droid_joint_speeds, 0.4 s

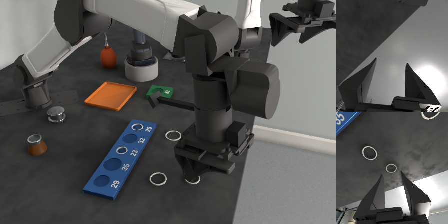R joints 33 53 47 72 90 0, 454 -39 32, 11 8 -99, -55 84 0, 45. L joints 2 -4 100 86 89 -3, 259 294 161, -3 -1 -100, 7 100 -1, 75. Camera 832 -240 436, -78 30 -55, 36 93 0

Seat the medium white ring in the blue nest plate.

[0.00, 0.01, 0.03, -0.03, 0.00, -0.01, 0.41, 0.00, 0.00, 0.00, 0.00, 0.00, 0.00, 0.00]
